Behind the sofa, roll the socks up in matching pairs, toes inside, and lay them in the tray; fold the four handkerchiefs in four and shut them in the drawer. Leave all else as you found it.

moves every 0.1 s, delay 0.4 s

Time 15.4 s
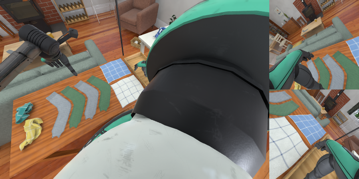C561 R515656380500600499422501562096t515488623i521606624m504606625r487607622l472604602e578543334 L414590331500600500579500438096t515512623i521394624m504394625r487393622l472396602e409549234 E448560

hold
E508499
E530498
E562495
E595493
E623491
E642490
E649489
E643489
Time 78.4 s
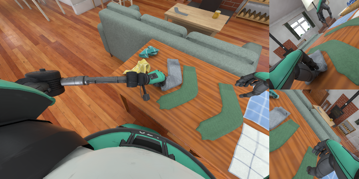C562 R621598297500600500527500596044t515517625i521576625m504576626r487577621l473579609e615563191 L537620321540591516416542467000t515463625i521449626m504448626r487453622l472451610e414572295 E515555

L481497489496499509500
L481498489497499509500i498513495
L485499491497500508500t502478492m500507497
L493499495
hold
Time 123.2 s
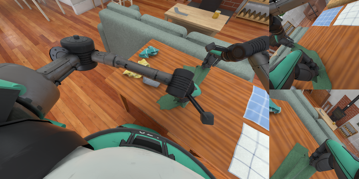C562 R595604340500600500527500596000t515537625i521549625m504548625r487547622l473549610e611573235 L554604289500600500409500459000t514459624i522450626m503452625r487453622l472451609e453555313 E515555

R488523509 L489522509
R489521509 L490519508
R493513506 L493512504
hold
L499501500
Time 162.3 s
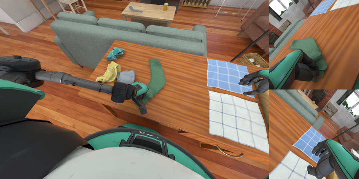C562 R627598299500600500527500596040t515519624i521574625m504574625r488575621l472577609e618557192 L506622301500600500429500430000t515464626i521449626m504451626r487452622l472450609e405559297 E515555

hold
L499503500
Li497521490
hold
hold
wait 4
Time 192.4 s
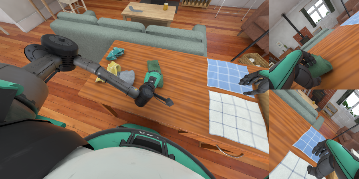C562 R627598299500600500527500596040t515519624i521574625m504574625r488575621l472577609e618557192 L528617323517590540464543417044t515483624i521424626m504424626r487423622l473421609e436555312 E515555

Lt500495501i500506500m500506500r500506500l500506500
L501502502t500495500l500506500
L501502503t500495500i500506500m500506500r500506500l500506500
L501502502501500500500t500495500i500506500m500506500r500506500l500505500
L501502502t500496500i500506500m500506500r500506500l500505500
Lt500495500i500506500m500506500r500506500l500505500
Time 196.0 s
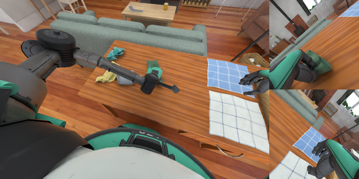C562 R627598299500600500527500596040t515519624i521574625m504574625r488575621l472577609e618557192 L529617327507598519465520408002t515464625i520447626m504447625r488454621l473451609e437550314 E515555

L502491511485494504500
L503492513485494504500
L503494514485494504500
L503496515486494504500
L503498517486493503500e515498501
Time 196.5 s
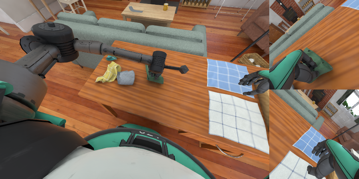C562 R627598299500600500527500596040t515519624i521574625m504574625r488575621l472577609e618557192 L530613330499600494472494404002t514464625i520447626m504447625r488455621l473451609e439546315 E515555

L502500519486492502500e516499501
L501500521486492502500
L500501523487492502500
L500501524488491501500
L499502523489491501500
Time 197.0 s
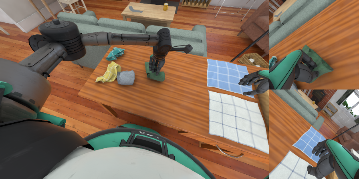C562 R627598299500600500527500596040t515519624i521574625m504574625r488575621l472577609e618557192 L531610337494593464485464408001t514464625i520447626m504447625r488455621l473451609e446545316 E515555

L498504521491492500500
L497508519494493500500
L497512519496494500500
L497513518497494500500
L498509511
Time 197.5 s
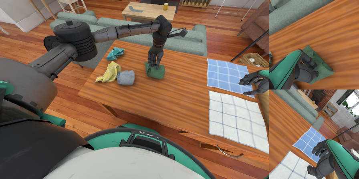C562 R627598299500600500527500596040t515519624i521574625m504574625r488575621l472577609e618557192 L532609347499583444499444417001t514463625i520447626m504447625r488455621l473451609e456546315 E515555

L499503504
hold
hold
hold
L499500500503498500500t503483494i500510497m501503498r500498500l499498500
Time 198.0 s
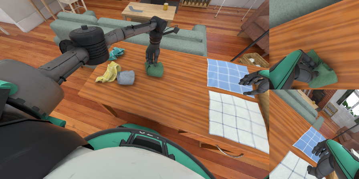C562 R627598299500600500527500596040t515519624i521574625m504574625r488575621l472577609e618557192 L530615356506576435508435424001t513463625i520447626m504447625r488455621l473451609e465548313 E515555

L497499501507496500500t502495497i501499499m500495499r500493500l497491501
L497499502509497500500t502508500i501486501m500489500r499481502l499482501
L498499503509499501500t501513500i501484499m500485500r499481501l500481500
L499500504508500501500t501514501i500485499m500487501r500486500l501489499
L500500504508500501500t500508500i500493499m500493500r500491499l501493499
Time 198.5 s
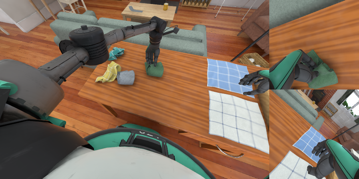C562 R627598299500600500527500596040t515519624i521574625m504574625r488575621l472577609e618557192 L530615357507578437509437423001t513463625i520447626m504447625r488455621l473451609e464548313 E515555

L500500504509500501500t500502500i500498500m500498500r500495500l501496500e494494502
L499500504509500501500l501497500
L499499504508500501500
L499499504508500501500
L499498503509500501500
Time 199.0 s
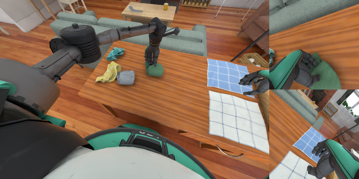C562 R627598299500600500527500596040t515519624i521574625m504574625r488575621l472577609e618557192 L529615359507586449512449415029t515475625i521431625m504431625r487435621l471432609e458547314 E515555

L499498502508500501500
L500499501505500501500
hold
hold
hold
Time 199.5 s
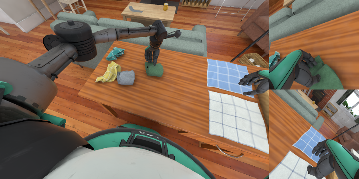C562 R627598299500600500527500596040t515519624i521574625m504574625r488575621l472577609e618557192 L529615362505594465513465407030t515476624i521431625m504430625r487431622l472428609e455545315 E515555

L501486498506501501500t500505500i500495500m500495500r500494500l500495500
L501473496511502501500t500511500i500489500m500490500r500489500l500491500
L502472494513503501500t500516500i500484500m500485500r501487500l500484500
L502480492513504501500t500516500i500485500m500485500r500486500l500485499
L502486486513505501500r500489500e492488502
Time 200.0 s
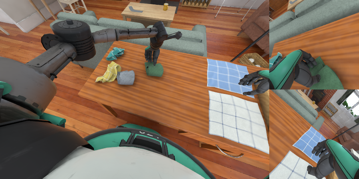C562 R627598299500600500527500596040t515519624i521574625m504574625r488575621l472577609e618557192 L529615362504595469513469406030t515476624i521431625m504430625r487431622l472428609e454545315 E515555

L502490479513506501500
L502493471514506501500
L501496467512506501500
L500498478507504500500
hold
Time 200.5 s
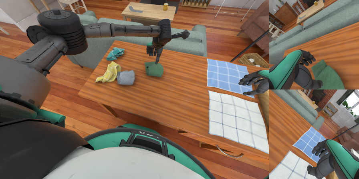C562 R627598299500600500527500596040t515519624i521574625m504574625r488575621l472577609e618557192 L530604359501600492507491401067t515494625i521412626m504412625r487413622l472410609e449539317 E515555

L500501500500500501500
hold
L500499500500500500500
hold
L500500499t500503500i500496500m500497500r500497500l500497499
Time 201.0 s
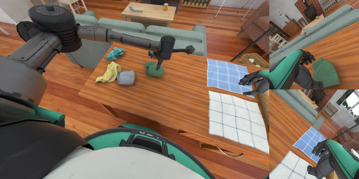C562 R627598299500600500527500596040t515519624i521574625m504574625r488575621l472577609e618557192 L531602349501600509499509400070t515496625i521411626m504411625r487410622l472409608e446537317 E515555

L499507499501499500500t500508500i500491500m500491500r500491500l500492497
L497514499502498500500t500513499i500487500m500486500r500487500l500489495
L497517499503498500500t500513498m500486500
L497518498i500494499r500493500l500494497e503505500
L498517499502499500500i500497499r500496500
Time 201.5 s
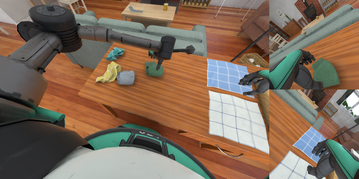C562 R627598299500600500527500596040t515519624i521574625m504574625r488575621l472577609e618557192 L531602348500600509499509400071t515496625i521411626m504410625r487410622l472408608e446537317 E515555

L499517499502499500500r500497500
L500517499
L500518499
L500517500
L500516500
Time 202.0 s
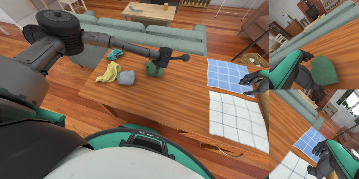C562 R627598299500600500527500596040t515519624i521574625m504574625r488575621l472577609e618557192 L529610348500599513502513401096t515511623i521397625m504394625r487395622l472397603e448540317 E515555

L500509500
L500503500
hold
hold
hold
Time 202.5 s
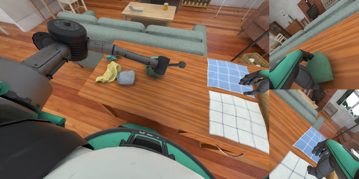C562 R627598299500600500527500596040t515519624i521574625m504574625r488575621l472577609e618557192 L529619348500599514503514401096t515512623i521395625m504394625r487394622l472396603e449546316 E515555

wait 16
L500500500499499500500t500490502i500503501m500503500r500503500l500502501
L500499501498499500500t500485502i500509501m500509500r500509500l500506503
L500499501498499500500t500483501i500512501m500512500r500511500l500508504
L500498502498500500500t500487500i500511500m500512500r500511500
L500498502497500500500t500489500i500510499m500512500r500511500l500505503
L499498502497500500500t500487500i500510500m500512500r500511500l500507503
L499499502498500500500t500484500i500511500m500512500r500511500l500509502
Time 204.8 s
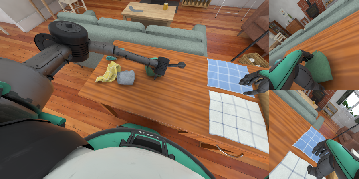C562 R627598299500600500527500596040t515519624i521574625m504574625r488575621l472577609e618557192 L529620348500599512503512401091t515504624i521399626m504397625r487397622l472399604e450546315 E515555

L500499502498500500500t500487500i500512500m500512500r500512500l500512501
L500499502497500500500t500490500i500512500m500512500r500512500l500512500
L500499502t500492500i500512500m500512500r500512500l500511500
L500499502498500500500t500498500i500512500m500512500r500512500l500512500
L500499502497500500500t500497500i500506500m500505500r500506500l500511500e500496500
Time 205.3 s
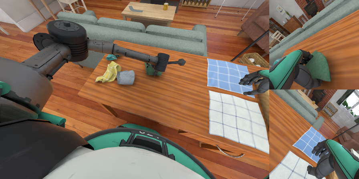C562 R627598299500600500527500596040t515519624i521574625m504574625r488575621l472577609e618557192 L529619349500600508504508400052t515483624i521416626m504416625r487415622l472411609e449546316 E515555

L499499502497500499500t501499500m500502500r500506500l500505500e499496500
L499500502497500500500t501492498i500504499m500501499r500506500l500507500
L500500502498500500500t501486496i499508498m500504499
L500499502498500500500t502482494i499510497m500505498
L500500502497500500500t501486496r500502499l501502500
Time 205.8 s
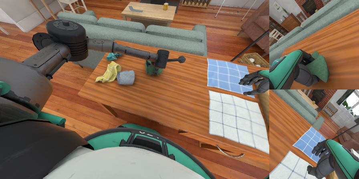C562 R627598299500600500527500596040t515519624i521574625m504574625r488575621l472577609e618557192 L529619350500600503504503400026t515475625i521433626m504433626r487433622l472430609e449545316 E515555

L500500502497500500500
L500499502498500500500r500502500l500501500
L500499502498500500500m501503500l500502500
L499500502497500500500t501493498i500506499m501502500
L500500502497500499500t501494499i500505499
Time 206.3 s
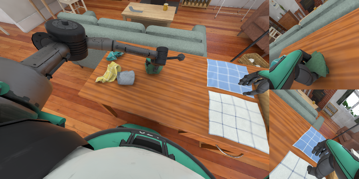C562 R627598299500600500527500596040t515519624i521574625m504574625r488575621l472577609e618557192 L529619351500600499504499400013t516465622i521437625m504436624r487438622l472436609e449545316 E515555

L500500502498500499500t500496499i500504499m500501500r500502500
L500500502498500500500t500497499i500503499l500501500
L499500502497500500500t500499500i500502500
L500500502497500500500t500499500
L500500502498500500500t500500501i500501500m499500500
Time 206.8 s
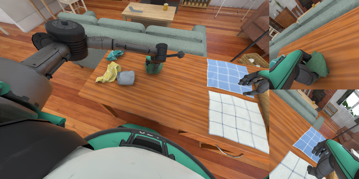C562 R627598299500600500527500596040t515519624i521574625m504574625r488575621l472577609e618557192 L529619352500600494504493400013t516465623i521437625m504437625r487439622l473439609e449545316 E515555

L500500502498500500500r500502499
L499501502498500500500t500499500l500501500
L500501502498500500500i500502500
hold
Ll500501500
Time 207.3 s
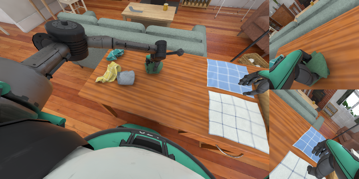C562 R627598299500600500527500596040t515519624i521574625m504574625r488575621l472577609e618557192 L529619353501599489503489401016t515468624i521437625m504437625r487441622l472440609e449545316 E515555

Lt500499500
hold
L499499499499500500500t500497499m501501500
L500498491498500500500t500491498i500505499m501502500
L500496483496500500500t501485495i500508497m501504499
L500496479495500500500t501482495i500510497m500504499
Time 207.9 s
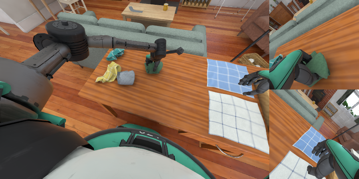C562 R627598299500600500527500596040t515519624i521574625m504574625r488575621l472577609e618557192 L529619353501599487503486401017t515470625i521438626m503437625r487442621l472441609e449545316 E515555

L500496478495501500500t501484495m500504499r500502500e497497501
L501496477494501500500e498497501
L501496476492500500500m500504499l500501500e498499501
L501496476490500500500t501488496i499508498r501502500e498501500
L500496477490500500500t500490497i499507498m500503499e498501500
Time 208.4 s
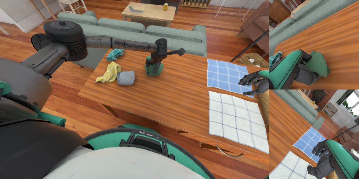C562 R627598299500600500527500596040t515519624i521574625m504574625r488575621l472577609e618557192 L529618346501598481503481402011t516465624i521439625m504439625r487442621l472441609e448545316 E515555

L500496485489500500500t500492497i500506498m500502499l500501500
L500497494487500500500t500493498
L500497501485500500500t500494499i500504499m500501500
L500497505483500500500t500494499
L500497508483500499500
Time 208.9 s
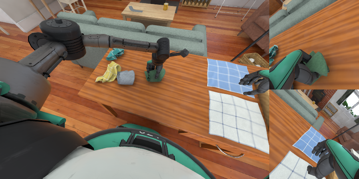C562 R627598299500600500527500596040t515519624i521574625m504574625r488575621l472577609e618557192 L530616333501594466503466406011t516465624i521439625m504440625r488443622l472442609e446544316 E515555

L500497509483500499500t500494498r500502500l500501500
L500500511483500500500t500495499i500504499
L500502513483500500500t500496499i500503499
L500504516483500499500t500497499
L500504517485500499500
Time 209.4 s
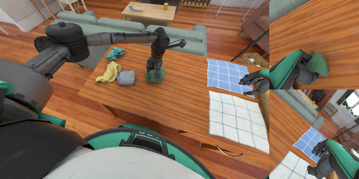C562 R627598299500600500527500596040t515519624i521574625m504574625r488575621l472577609e618557192 L530614334502581441503441419013t516467625i521439626m504439625r488444622l472443609e448546315 E515555

L499503511491500499500t499497499i500502500
L499501504497500500500
hold
hold
hold
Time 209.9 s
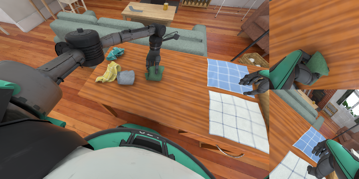C562 R627598299500600500527500596040t515519624i521574625m504574625r488575621l472577609e618557192 L530614340503559420502420441014t516468625i521439625m504440625r488445622l472444609e460550313 E515555

L500500500
Lt500497499m500499500
L501499501503500500500t499502500i500497500m500495501r499494500l499494501
L501498501507500500500t499510500i500488500m500487501r500489500l499487501
L500498502509500501500t499516500i500483500m500487500r500478500l500477500
L500499503508500501500t500515499i500485499m500487499
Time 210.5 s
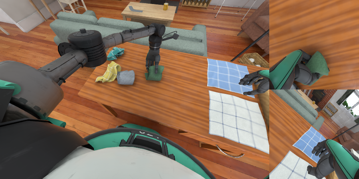C562 R627598299500600500527500596040t515519624i521574625m504574625r488575621l472577609e618557192 L530615341502559419502419441014t516469625i521439626m504440625r488445622l472444609e463550313 E515555

L500499504508500500500t500509499m500491499r500488499l501487499e492493503
L500499503509500500500m500495500r500494499l501495499
L500499503509500500500t500501500i500499500
L500499503508500500500i500501500
L500498503508500500500i500501500
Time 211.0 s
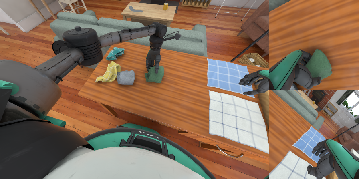C562 R627598299500600500527500596040t515519624i521574625m504574625r488575621l472577609e618557192 L530615342502567426503426433043t515482625i521423626m504426625r487426622l472423610e459549314 E515555

L500498503508500500500
L499498503508500500500
L500498503508500500500
L500498503509500500500
L500497502509500500500
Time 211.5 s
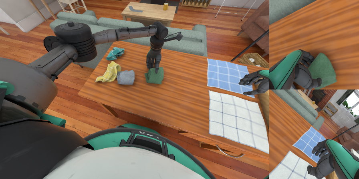C562 R627598299500600500527500596040t515519624i521574625m504574625r488575621l472577609e618557192 L530615344502578438502437422050t515486624i521421625m504421625r487420621l472418609e455546315 E515555

L500496501508500500500
L499496500508500500500
L499497500508500500500
L500497500508500500500
L500497500505500500500
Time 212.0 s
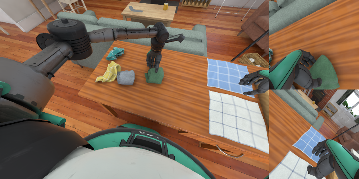C562 R627598299500600500527500596040t515519624i521574625m504574625r488575621l472577609e618557192 L530614346501588452502452412050t515486624i521421625m504421625r487420621l472418609e451544316 E515555

hold
hold
hold
L500500500
hold
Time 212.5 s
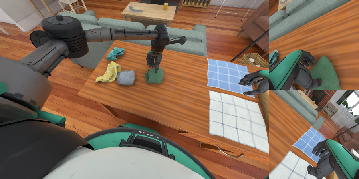C562 R627598299500600500527500596040t515519624i521574625m504574625r488575621l472577609e618557192 L530612347501593463502463407050t515486624i521421625m504421625r487420621l472418609e449543316 E515555

L500498501501500500500t500502500i500497500m500497500r500497500l500497500
L499489505505499501500t500508500i500491500m500491500r500492500l500492500
L498479509510499501500t500513500i500486500m500486500r500487500l500490499e497484502
L499476506513500501500t500512500i500488500m500488500r500488500l501492498
L500478499513500500500r500493500l500494498
L500483489514500500500
L500485481515500501500
L500489471515500501500
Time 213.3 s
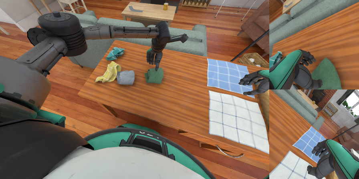C562 R627598299500600500527500596040t515519624i521574625m504574625r488575621l472577609e618557192 L529608349501595469504469405065t515493624i521413625m504413626r487412622l472410609e448540316 E515555

L501491466514500501500
L501495477509501500500e505495500
hold
L500500500
hold
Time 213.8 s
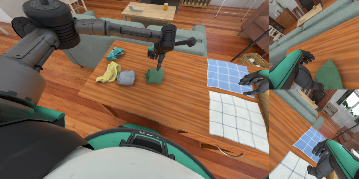C562 R627598299500600500527500596040t515519624i521574625m504574625r488575621l472577609e618557192 L529599343500600496504496400079t515500624i521406625m504406625r487405622l472404607e446534317 E515555

R499500501t500496500i500504500m500504500r500504500l501504500 L498500500t500502500i500498500m500498500r500498500l500498499
R494499504t500491500i500510500m500509500r500509500l501509500 L486500498t500508500i500492500m500492500r500492500l500494497
R489498508500499500500t500486500i500514500m500514500r500514500l500513499 L473500497501500501500t500511499i500489499m500489500l500493496
R484497510500498500500t500483500i500517500m500517500r500517500l500514497 L467500497502499500500r500493500l500493496
R483497511500498500500t500483501i500517500m500518500r500517500l500514496 L466501497502499500500r500495500e470497496
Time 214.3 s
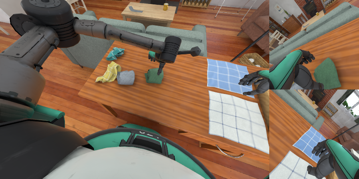C562 R627598299500600500527500596040t515519624i521574625m504574625r488575621l472577609e618557192 L530598338500600504503504400080t515500624i521406625m504406625r487405622l472404607e447533317 E515555

R482498511t500483499i500514500m500517500r500514500l500513494 L467502497l499496498e470496495
R481498511500499500500t500488499i500509500m500512500l500510495 L468502497501500501500e470496494
R480499511500498500500i500505499r500506500l500505498 L469503497502500500500
R479499511i500503499r500505500l500501500 L469503497502500500500
R479499509500499500500l500501500 L469503497
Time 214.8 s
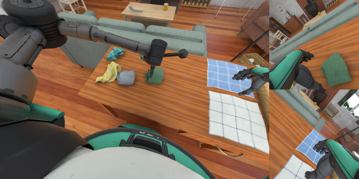C562 R621598304500600500525500597079t515500624i521594625m504594625r488594622l472594607e621553196 L517599337500600506504506400096t515511623i521394624m504395626r487396622l473400604e435533316 E515555

R480499509500499500500 L469504497501500501500
R477500511500498500500 L467507497502500500500e471499485
R473500512 L466510497502500500500
R472500512500498500500 L469513498502500500500
R472500512501498500500 L475518498502500500500
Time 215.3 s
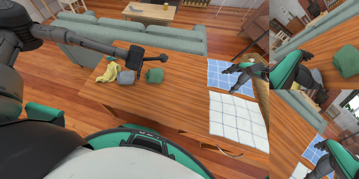C562 R610597309500600500522500598096t515488623i521603625m504606625r488606622l472603603e626543203 L500600335500600509504509400096t515511623i521394624m504395625r487394622l472396603e419532311 E515555

R472500511501497500500 L485521499
R474501509502497500500 L494525499
R476503508502497500500 L499530500
R478504507502498500500 L500532500e510510506
R486502504502499500500 L500521500e508507504
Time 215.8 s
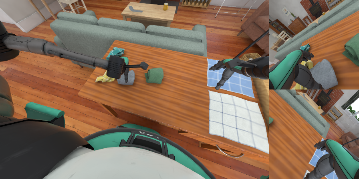C562 R596597316500600500519500598096t515488623i521604625m504606625r488607622l472603603e622559212 L484606334499599513503513401096t515511623i521394624m504395625r487394622l472396603e404534303 E515555

L500507500
hold
R500500499
hold
hold
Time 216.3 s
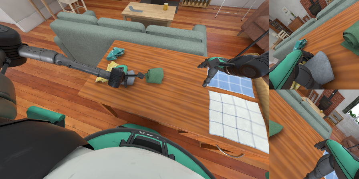C562 R584598320500600503515497599096t515488623i521604625m504606625r488607622l472603603e618567219 L482620334499599513503513401096t515511623i521394624m504395625r487394622l472396603e406539304 E515555

L500499501t500496501i500505501m500505500r500505500l500504502
L500499502t500490501i500511501m500511500r500511500l501508504
L500499503499500500500t500488501i500512501m500512500r500512500l501508504
Lt500488500i500512500m500512500r500511500l500506503
L500499502499500500500t500489500i500511500m500512500r500512500l500507503
L500499502498500500500t500488500i500511500m500512500r500512500l500510502
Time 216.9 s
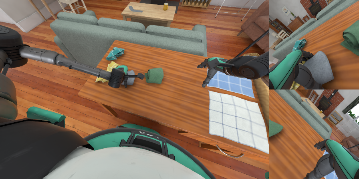C562 R584598320500600504515496599096t515488623i521604625m504606625r488607622l472603603e618567218 L483620334499599513503513401096t515511623i521396625m504395625r487395622l472397603e406539304 E515555

Lt500487500i500511500m500512500r500512500l500511502
L500499501499500500500t500489500i500512500m500512500r500512500l500511500
L500499501498500500500t500490500i500512500m500512500r500512500l500512500
L500499502t500491500i500513500m500513500r500512500l500511500
L500499502499500500500t500490500i500513500m500513500r500513500l500512500
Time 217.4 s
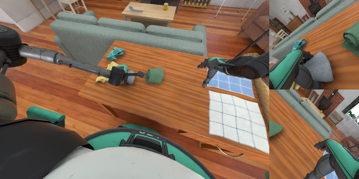C562 R584598320500600504515496599096t515488623i521604625m504606625r488607622l472603603e618567219 L483620335499599511503511401063t515493624i521415626m504415626r487415622l472410609e406539304 E515555

L500500501499500500500t501490500i500506500m500506500r500506500l500511500
L500500501498500500500t501489500i500505500m500505500r500505500l500505500
Lt501494499i499506499m500504499r500508500l500507500
L500499502499500500500t501488496i499511497m500507498r500509500l500509500
L499499502499500500500t502483494i499514496m500509497r500509499l500510500
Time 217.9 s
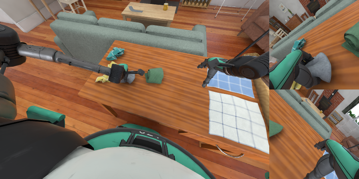C562 R584598320500600504515496599096t515488623i521604625m504606625r488607622l472603603e618567219 L483619336499600508503508400030t514479625i521433626m504434626r487433622l472428609e406538304 E515555

L499499502498500500500
L500500502
L500500502499500500500i500508498m501504499
L500500501498500500500t501489497i500507498l500501500
L500499502t501492498i500506498r500502500
